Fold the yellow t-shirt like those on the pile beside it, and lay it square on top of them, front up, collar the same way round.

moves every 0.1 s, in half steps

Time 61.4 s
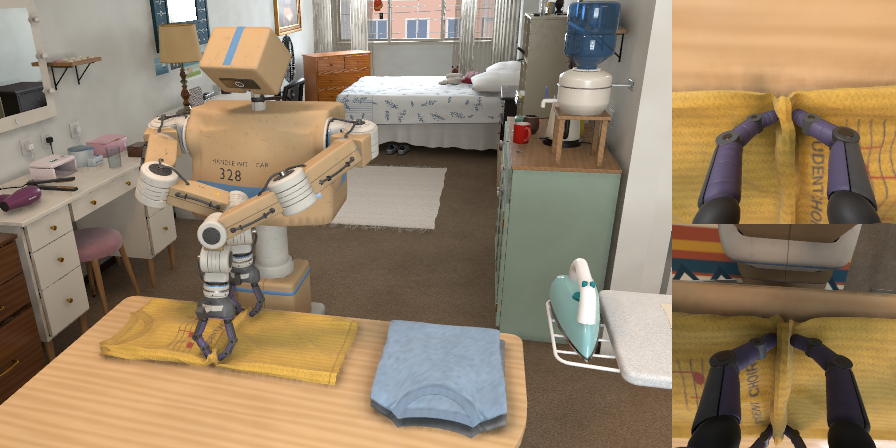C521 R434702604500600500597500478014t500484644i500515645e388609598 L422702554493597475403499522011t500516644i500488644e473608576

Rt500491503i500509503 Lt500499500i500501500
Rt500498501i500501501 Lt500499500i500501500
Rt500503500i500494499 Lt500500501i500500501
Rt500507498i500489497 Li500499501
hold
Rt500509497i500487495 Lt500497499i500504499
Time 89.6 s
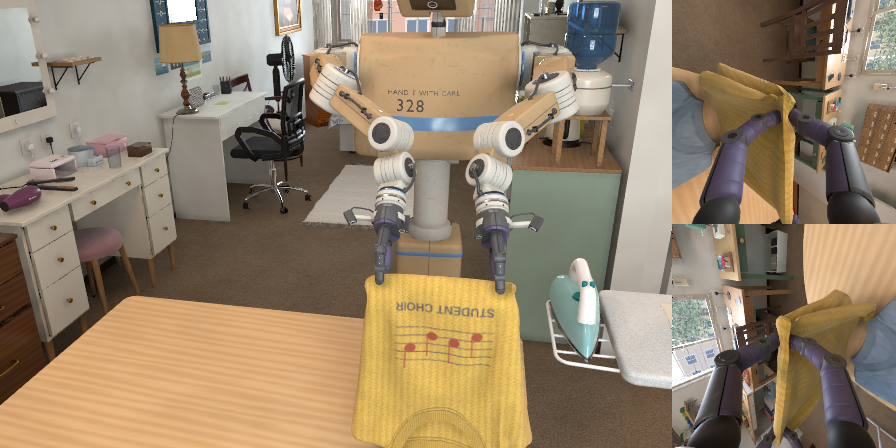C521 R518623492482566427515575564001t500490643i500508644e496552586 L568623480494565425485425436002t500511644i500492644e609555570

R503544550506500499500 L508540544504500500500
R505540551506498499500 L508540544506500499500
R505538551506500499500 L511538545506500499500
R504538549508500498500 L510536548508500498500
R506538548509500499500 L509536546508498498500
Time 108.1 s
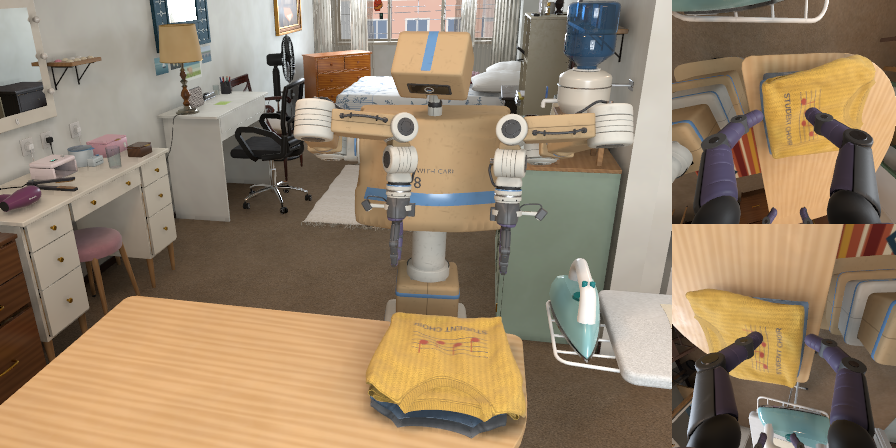C521 R533651576495598479522521595049t500467646i500533647e483570592 L593651562495598480478479405049t500533646i500467647e643572572

R499504506e520506502 Le528518504
hold
hold
hold
hold
hold
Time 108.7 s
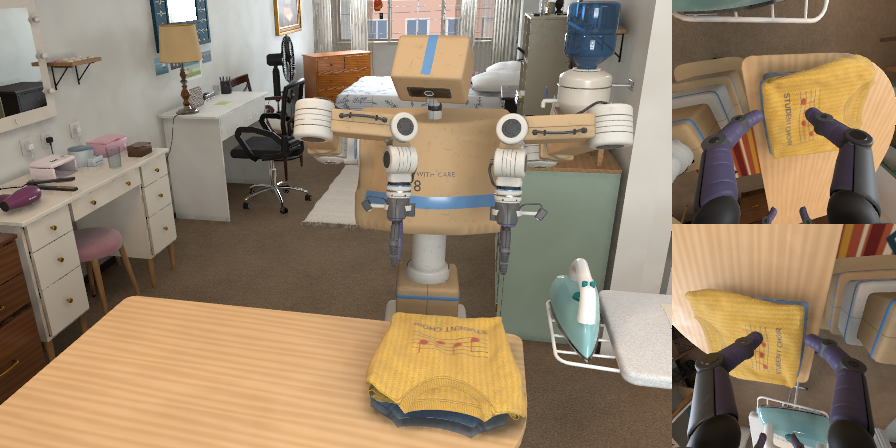C521 R533651576495598479522521595049t500467646i500533647e483570592 L593651562495598480478479405049t500533646i500467647e644573573

R497504499500498500500t500501500i500499500 L496504500497504499500t500499500i500501500
R497504495499494503500t500505499i500494499e526494500 L494504494496508498500t500495499i500506499e519504505
R495506489499490506500t500501500i500499500e531488505 L491504489495510496500t500499500i500501500e515498505
R496506486497486507500i500499500e534488502 L491504485495512496500t500496499i500506499e514500503
R496506479495482508500t500499500e537486503 L489504481494518494500t500501500i500499500e511498503
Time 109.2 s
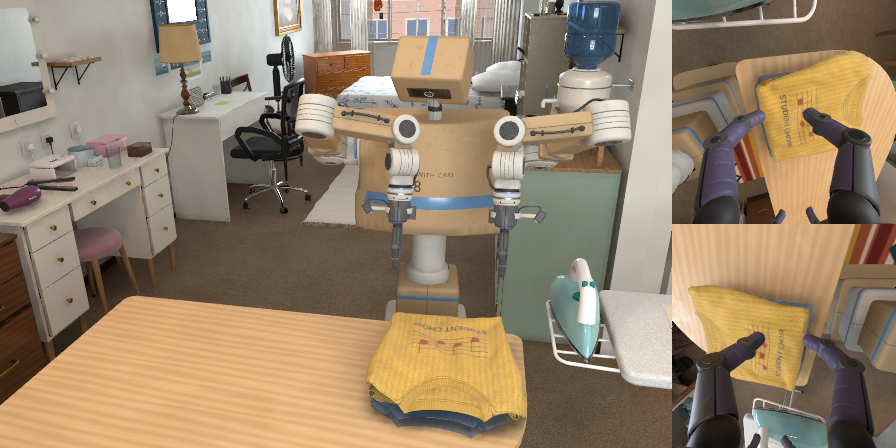C521 R532652573493597479516522596044t500469646i500530646e485568594 L592652559496597478471477407044t500531646i500470646e642570573

R496506474495480508500e541484505 L486506478491520494500e508492505
R494508471495478510500e544484506 L486508473490522492500e503492505
R494508466496474512500e548486506 L485506467490526492500e501492506
R494508464494472513500e550490505 L484506466489528490500e500494504
R496508463493472511500e546498502 L484508466488528491500e499496503
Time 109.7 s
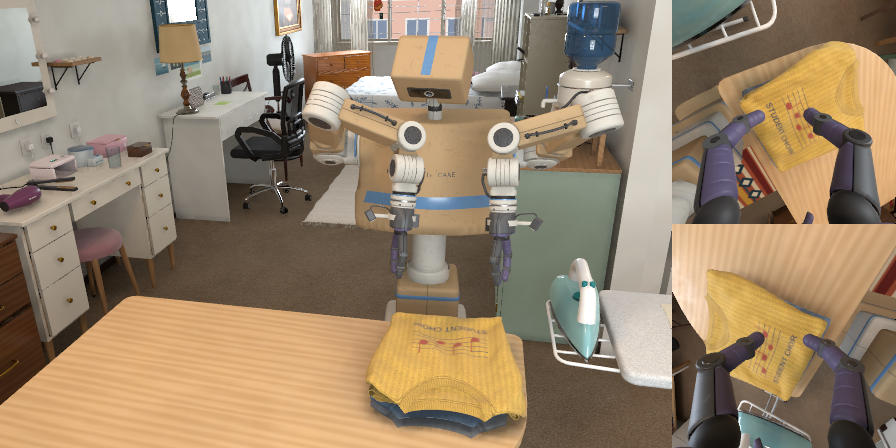C521 R532654563488595472489527596045t500469646i500530646e491563596 L589654549498595470448473419045t500531646i500470646e636565575

R494508464493472511500 L484508466488528491500e503504498
R494510464494472513500 L484506466488528491500
R494510464494472513500 L484508466490528492500
R494510464494472513500 L485508464489528490500
R494510464494472513500 L484508466488528491500e512528485
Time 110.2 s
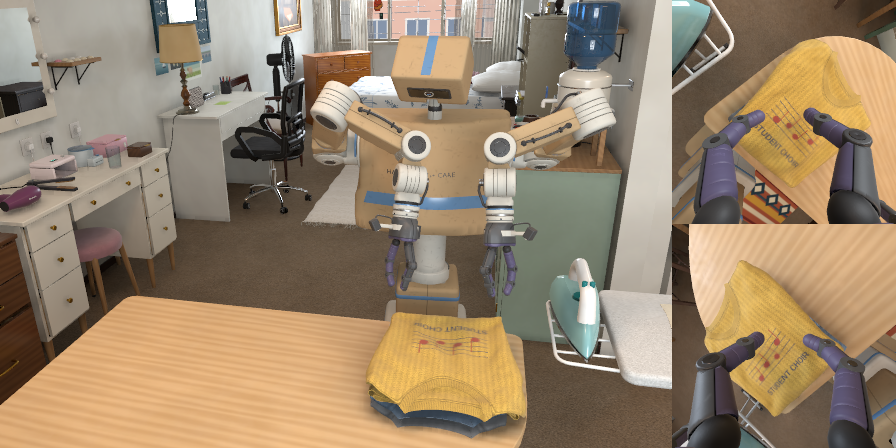C521 R531656551486592464460528587045t500469646i500530646e496564596 L585656538497592461426472439045t500531646i500470646e631566575

R494508464494472513500 L484508466488528491500
R494508464494472513500 L484508466488528491500
R493510462494472513500 L483508464488528491500
R493510462493472511500 L484508466489528490500
R491508463493472511500 L484508466489528490500
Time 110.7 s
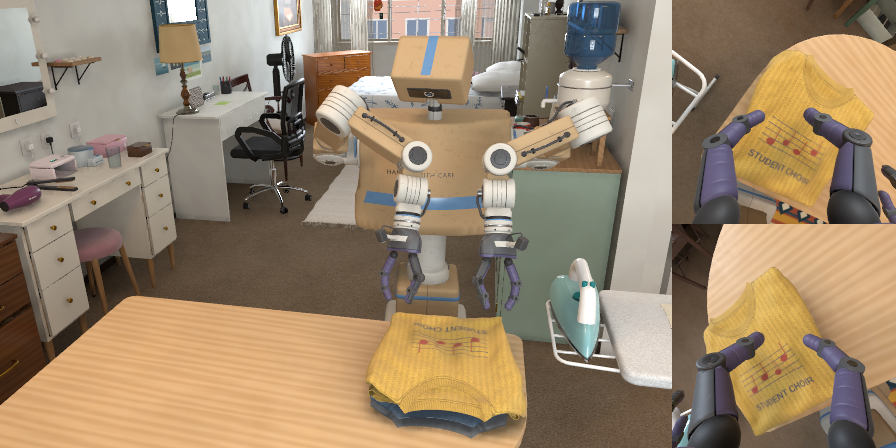C521 R531658540485589456438526574045t500469646i500530646e499566595 L582657528494588454411474462045t500531646i500470646e629570573

R494508464494472513500e518534484 L484508466488528491500
R494508464494472513500e514542480 L484508466489528493500
R491510463494472513500e512540481 L485508464490528492500
R491510463494472513500e513540483 L485506464488530491500
R492510465494472513500e514540484 L485506464488530491500
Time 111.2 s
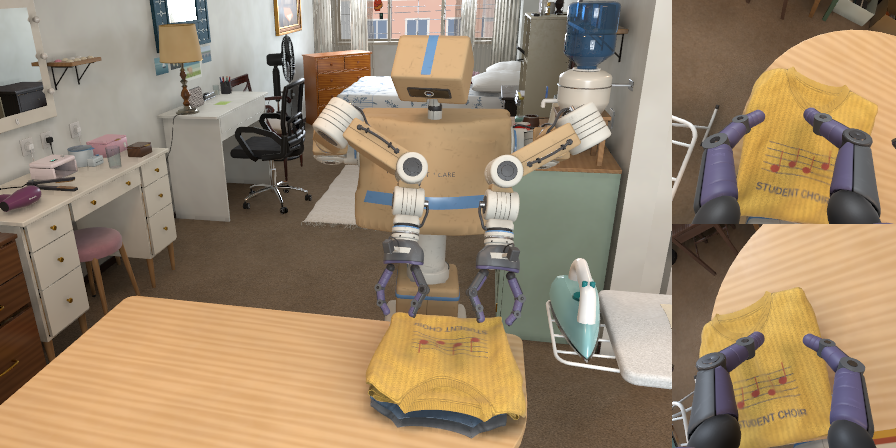C521 R530660527488584447416519550045t500469646i500530646e497572591 L578659516487584447402481493045t500531646i500470646e628573571

R492508465494472513500e512540485 L485508464488528491500
R493508462494470513500e512540485 L483508464489528490500
R492510465494472513500e513538487 L484508466489528490500e519536486
R491508466494472513500e517536490 L485508467489528493500e525540483
R494508466495474510500e517534490 L487508468489526493500e520536487
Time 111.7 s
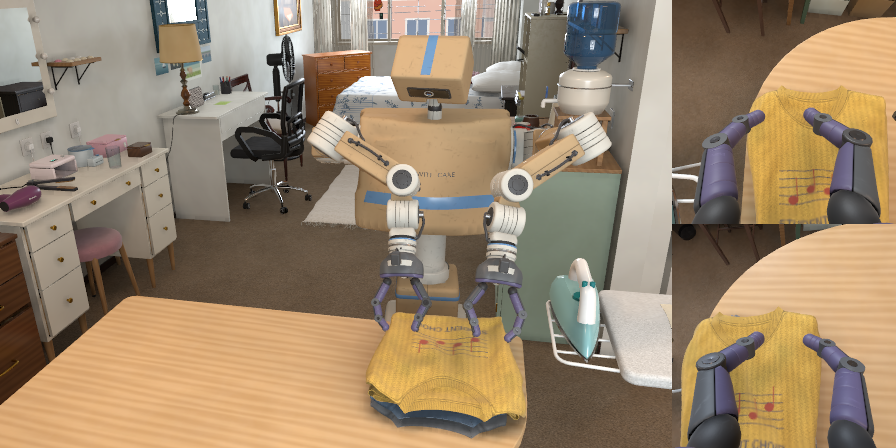C521 R529661516492580441404511527045t500469646i500530646e494579588 L574661506481580443402490518045t500531646i500470646e629578569

R493508469495476510500e517536490 L488506472490524492500e517536490
R492506475495480510500e520532490 L487504475491520494500e512532493
R494504483495484508500e522528494 L490504480492516495500e509526492
R494506487497484507500e524528493 L491504485495514496500
R494506490498488504500e524528493 L494504490495512496500
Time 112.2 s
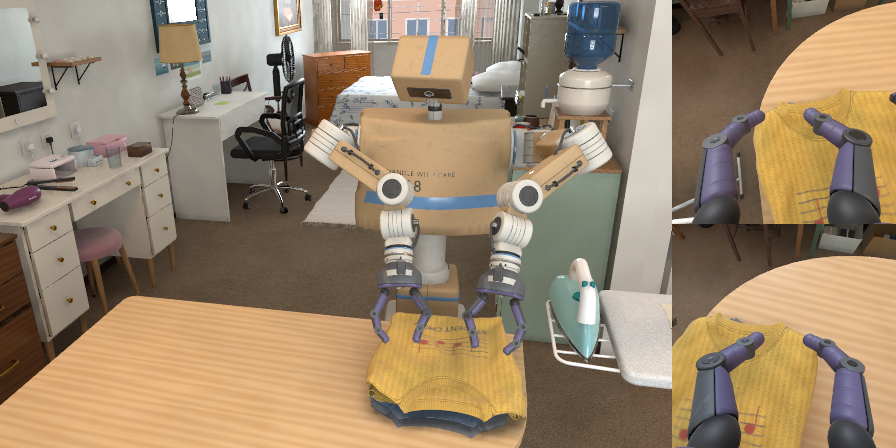C521 R529663507497577437400502506045t500469646i500530646e491583587 L572663497474577442408498539045t500531646i500470646e629583568

R493504493498492504500e523526495 L494502494496508498500
L496500498
L497502502500502500500
R497502507
hold
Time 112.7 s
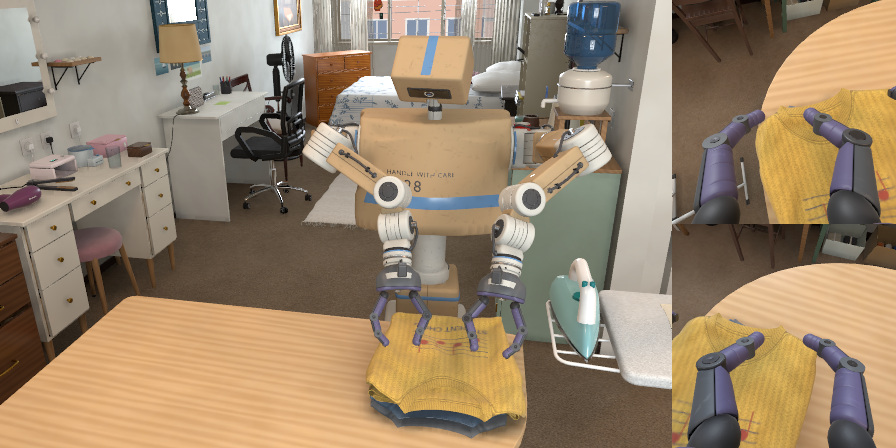C521 R528663505498577436400500502045t500469646i500530646e491585587 L571663495472576442410500543045t500531646i500470646e628584567

hold
R494510506 L498506504
R496518505 L496516505
R498526504 L496526505
R495532503 L495532503
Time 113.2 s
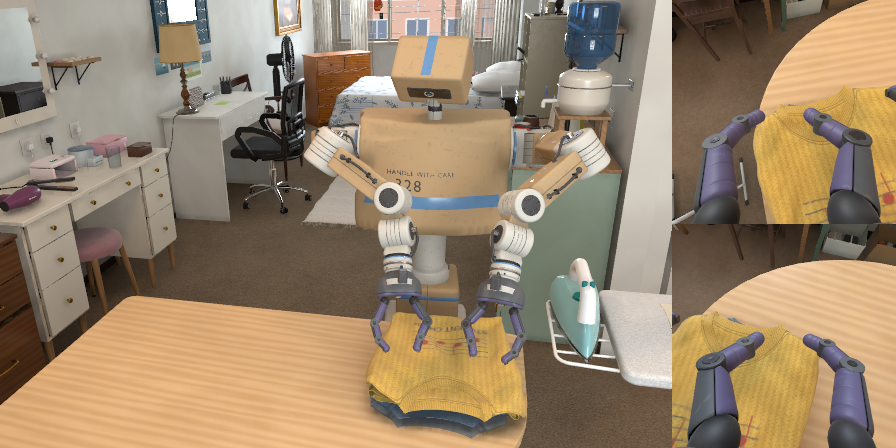C521 R529667505498577436400500502045t500469646i500530646e491587586 L571667495472577442410500543045t500531646i500470646e628586567

R495538503 L494536501
R498538504e533552492 L495538503
R498540504e526556493 L495540503e506550494
R496542505 L495540503e508558490
R495542503 L495540503
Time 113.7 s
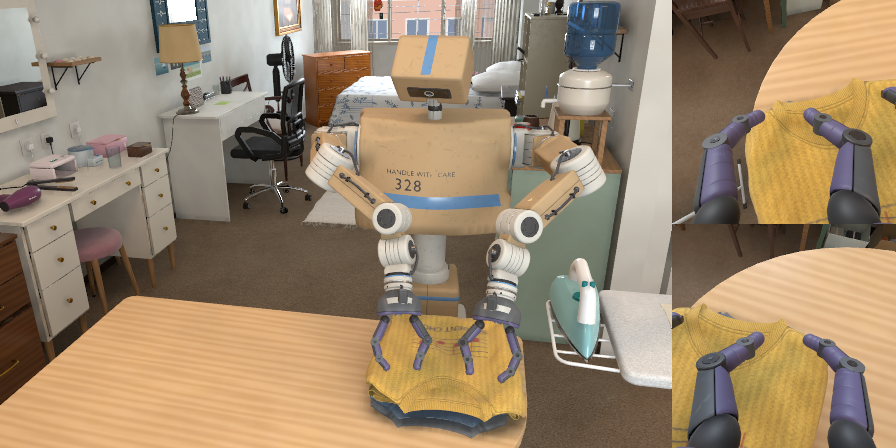C521 R529678504498577436400500502045t500469646i500530646e492596585 L569678495472577442410500543045t500531646i500470646e627595566

R496540505 L495540503
R498538504 L495538503
R498538504e534552502 L495538503
R496538505e533556503 L496538505
R494536506 L495534503
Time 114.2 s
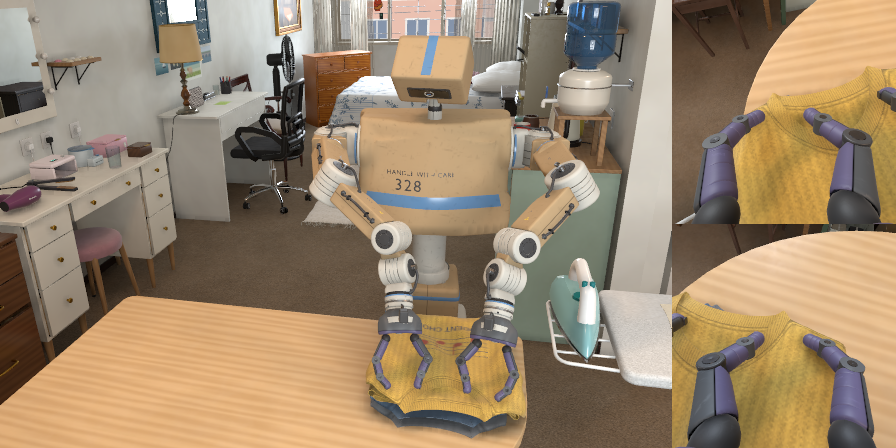C521 R529688503498577436400500502045t500469646i500530646e494605585 L569687494472577442410500543045t500531646i500470646e624603565

R496526505 L496526505
R497518507 L496518505
R495508508 L498508504
Ri500501500
Li500499501
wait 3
L500500504
hold
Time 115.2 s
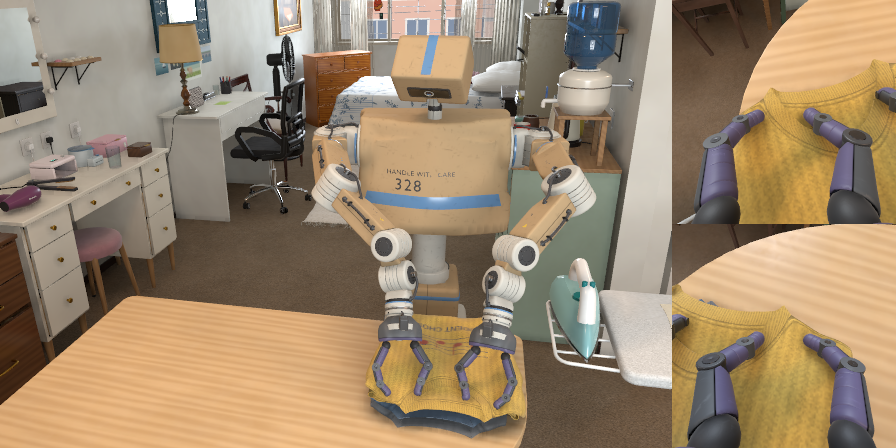C521 R529692503498577436400500502045t500469646i500531646e495609585 L568691494472576442410500543046t500531646i500469647e623606566

hold
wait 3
R496508509 L500506507
R497514511i500501501 L500512512
L500510512
hold
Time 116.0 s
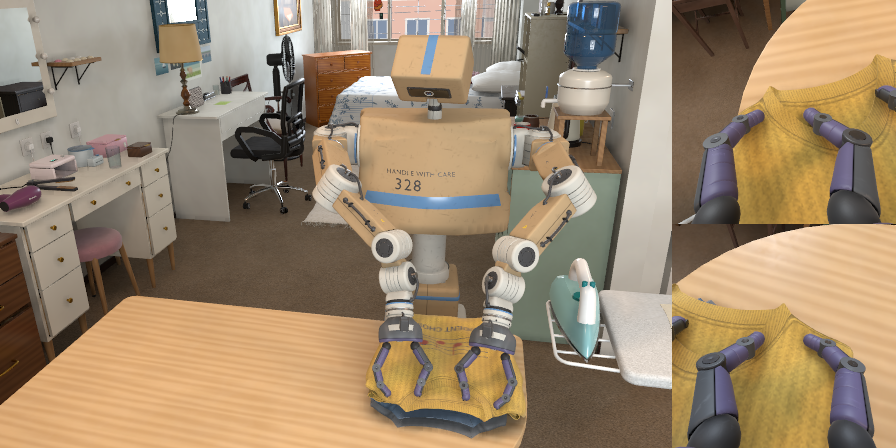C521 R529692503498576435400500502045t500469646i500531646e495609585 L568692495472576441410500543046t500531646i500469647e623607566

Li500500499
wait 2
Rt500499501
R496506509i500500501 Li500499501
Rt500505499i500493499 L497504507t500494499i500508499
R499508510t500510498i500485497 L495504508t500487497i500519496
Rt500516495i500476493 L494504509t500479493i500531489
R502506511t500518494i500472490 L492504510t500478492i500534486
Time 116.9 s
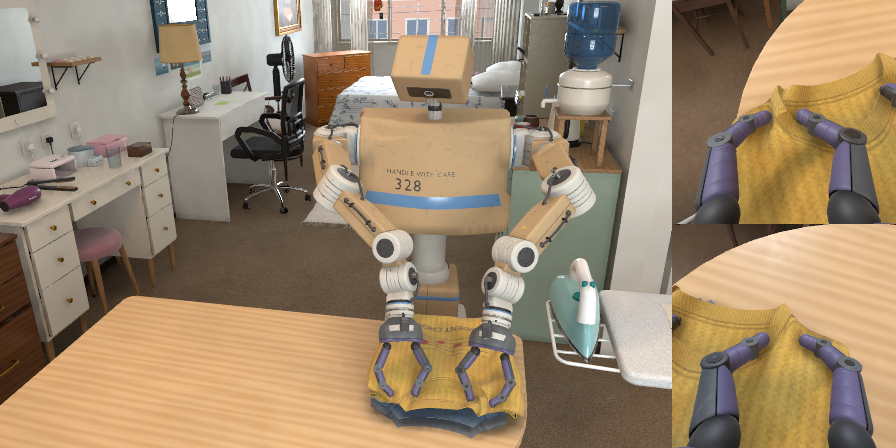C521 R530692503498576435400499503034t500475645i500525645e496610585 L568692495473576441410501543028t500522644i500478644e623607566

R502504511t500513496i500480493 L494502509t500486496i500521493
R501504509t500506499i500492498 L495500508t500494500i500507500
R501502509t500499502i500502503 L495500508t500499501i500501502
Rt500494503i500510505 L494502506t500505503i500491504
R500502507t500490504i500515506 L494502506t500510503i500485505
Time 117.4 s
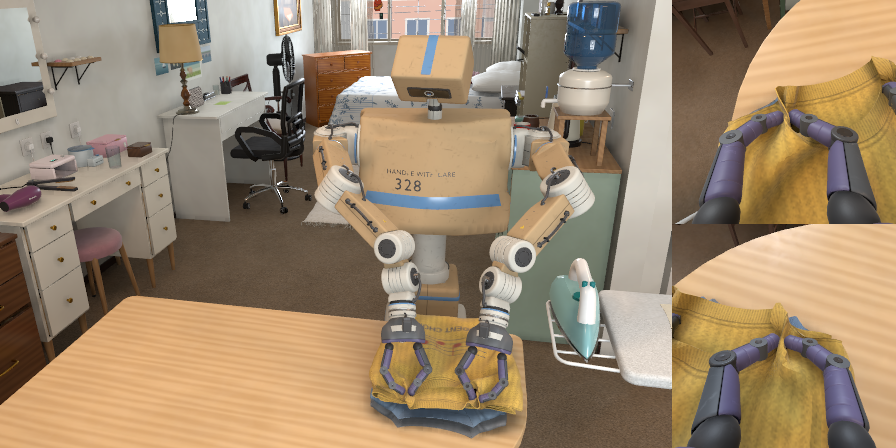C521 R531693503498577436400500502005t500487642i500508641e497610585 L567693496472576442410500543004t500513643i500492642e622607566

R500502507t500492504 L494502506t500508503i500486505
R500504507t500493503i500513505 L496502505i500487505
R498506508t500496502i500508504 L496504505i500493503
R498506508t500502500i500498501 Lt500496499i500504500
Rt500508497i500490497 L498506504t500490497i500514496
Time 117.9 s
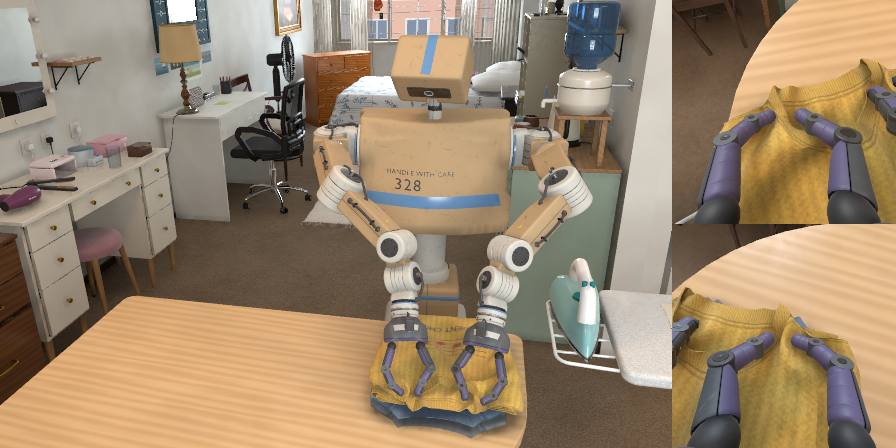C521 R532692504499576436400500502019t500480646i500516645e498610585 L566693497472576442410500543021t500521646i500483645e622607566

R498506508t500515494i500480492 L496506505t500483493i500524489
R500506507t500518492i500475488e530528507 L493504507t500479491i500530484
R499504510t500515494i500479490 L492502510t500485494i500522489
R497504511
Rt500514494i500480490 L494502509
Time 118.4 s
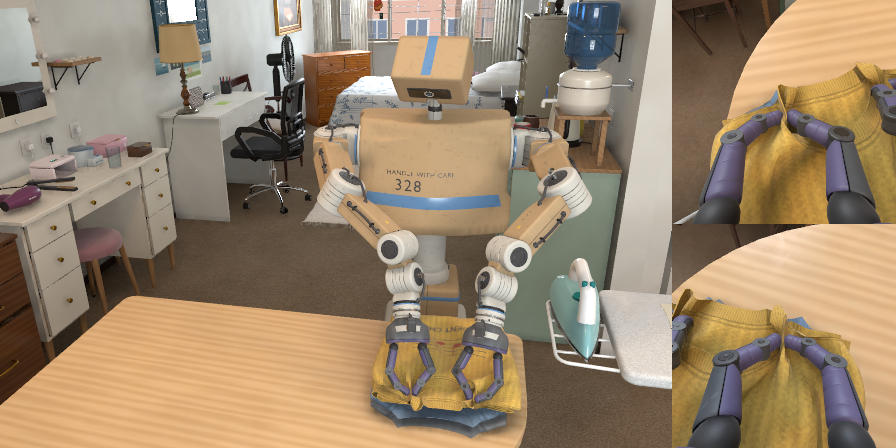C521 R533693503498577436400500503000t500490643i500507642e498612586 L565693497472576442410500543001t500510643i500493643e621607566

R499504510t500517492i500476487 L493502507t500485493i500524487
R501504509i500475486 L493504507
Rt500519490i500472483 L494504506t500482491i500528484
R501504509t500520489i500470482 L494504506t500479489i500531481
Rt500521488i500469481 L493504507t500479488i500531480
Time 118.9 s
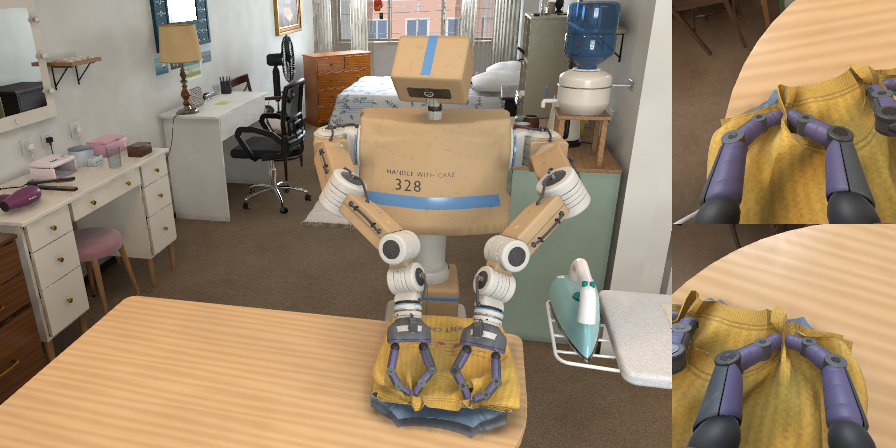C521 R534693503498577436400500503000t500491643i500507643e499612586 L564693497473576442410500543001t500510643i500493643e620608566

R499504510 Li500532479
Li500531480
Lt500479488i500532480
R497504511 Li500532479
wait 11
R497498511 L497498507
R497492511 L497490507
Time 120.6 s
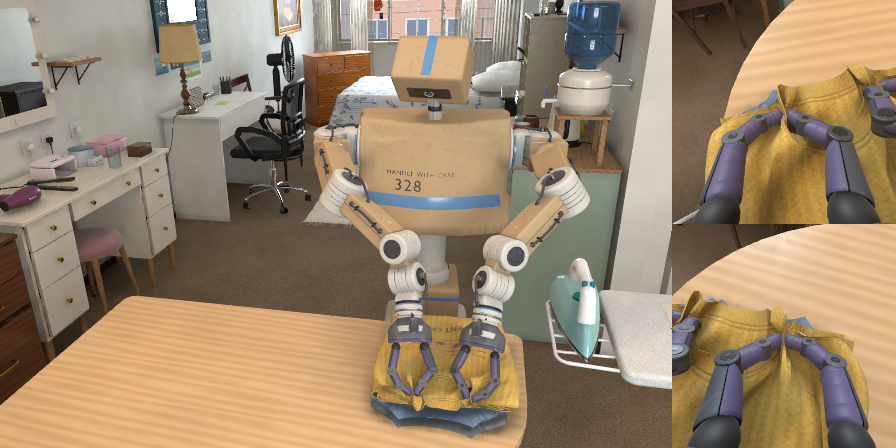C521 R535693503498577436400500503000t500490643i500507643e499612586 L564693498472576442410500543000t500510643i500493643e620607566

R496484509 L499482506
R495474510 L499474506
R496468512 L500468507t500478488
R495466515t500522488i500469480 L499466510
R496466517 L500464512
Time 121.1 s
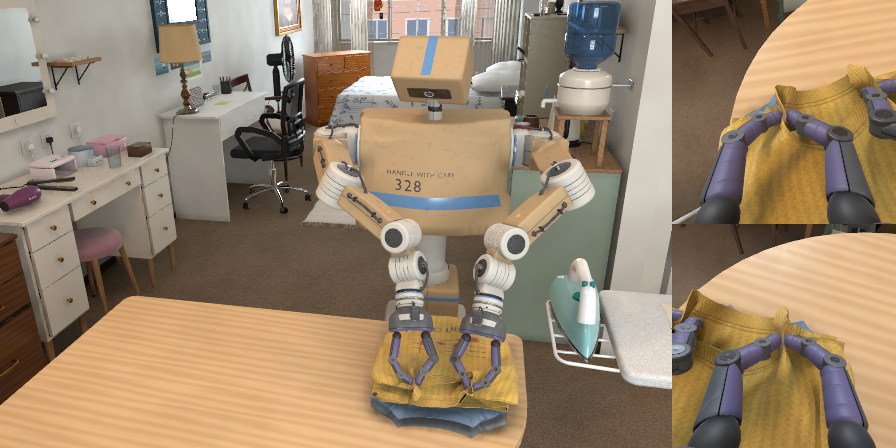C521 R535685504499577436400500502000t500490643i500507643e497606585 L564685498472576442410500543000t500510643i500493643e622602566

R499468517 L502466515
R499470517 L502470515
R496478517 L499478514
R496488512 L499488510
hold
